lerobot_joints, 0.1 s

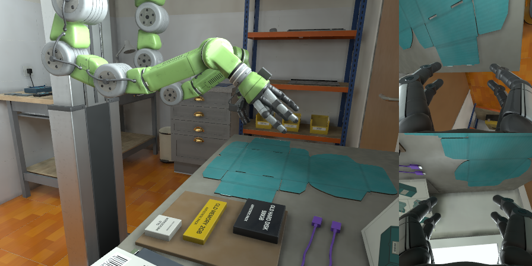R joints -7 -24 82 53 17 -70 -65, 667 -135 1035, 78 6 -62, -4 100 4, 103, tips 18 -60 147, 18 59 147, -18 59 147, -18 -59 147. L joints 9 -8 34 100 52 -131 25, 523 253 942, 38 -1 -93, -89 26 -37, 89, tips 18 52 147, 18 -53 147, -18 -53 147, -18 54 147. Torso joints 741. Base. Camera 715 -885 1189, -35 90 -27, 93 37 1
{"right_j1.pos": -7.0, "right_j2.pos": -23.7, "right_j3.pos": 81.6, "right_j4.pos": 53.3, "right_j5.pos": 16.7, "right_j6.pos": -69.8, "right_j7.pos": -64.6, "right_grip.pos": 81, "right_thumb_x.pos": 18.4, "right_thumb_y.pos": -59.8, "right_thumb_z.pos": 147.0, "right_index_x.pos": 18.4, "right_index_y.pos": 58.9, "right_index_z.pos": 147.2, "right_middle_x.pos": -18.4, "right_middle_y.pos": 59.5, "right_middle_z.pos": 147.3, "right_ring_x.pos": -18.4, "right_ring_y.pos": -59.5, "right_ring_z.pos": 147.3, "left_j1.pos": 9.3, "left_j2.pos": -7.7, "left_j3.pos": 33.8, "left_j4.pos": 100.1, "left_j5.pos": 52.1, "left_j6.pos": -131.4, "left_j7.pos": 25.2, "left_grip.pos": 71, "left_thumb_x.pos": 18.4, "left_thumb_y.pos": 52.5, "left_thumb_z.pos": 146.9, "left_index_x.pos": 18.4, "left_index_y.pos": -52.9, "left_index_z.pos": 146.9, "left_middle_x.pos": -18.4, "left_middle_y.pos": -52.9, "left_middle_z.pos": 146.9, "left_ring_x.pos": -18.4, "left_ring_y.pos": 53.6, "left_ring_z.pos": 147.1, "t1.pos": 740.8, "forward.pos": 0.0, "left.pos": 0.0, "turn_left.pos": 0.0}

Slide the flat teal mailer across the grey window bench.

{"right_j1.pos": -6.1, "right_j2.pos": -22.1, "right_j3.pos": 80.8, "right_j4.pos": 51.5, "right_j5.pos": 18.0, "right_j6.pos": -70.3, "right_j7.pos": -65.3, "right_grip.pos": 81, "right_thumb_x.pos": 18.4, "right_thumb_y.pos": -59.8, "right_thumb_z.pos": 146.0, "right_index_x.pos": 18.4, "right_index_y.pos": 59.8, "right_index_z.pos": 146.2, "right_middle_x.pos": -18.4, "right_middle_y.pos": 59.5, "right_middle_z.pos": 146.3, "right_ring_x.pos": -18.4, "right_ring_y.pos": -59.5, "right_ring_z.pos": 146.3, "left_j1.pos": 7.7, "left_j2.pos": -4.3, "left_j3.pos": 30.3, "left_j4.pos": 99.6, "left_j5.pos": 48.6, "left_j6.pos": -126.5, "left_j7.pos": 13.7, "left_grip.pos": 67, "left_thumb_x.pos": 18.4, "left_thumb_y.pos": 49.5, "left_thumb_z.pos": 146.9, "left_index_x.pos": 18.4, "left_index_y.pos": -46.9, "left_index_z.pos": 146.9, "left_middle_x.pos": -18.4, "left_middle_y.pos": -46.9, "left_middle_z.pos": 146.9, "left_ring_x.pos": -18.4, "left_ring_y.pos": 47.6, "left_ring_z.pos": 147.1, "t1.pos": 740.8, "forward.pos": 0.0, "left.pos": -0.2, "turn_left.pos": 0.0}
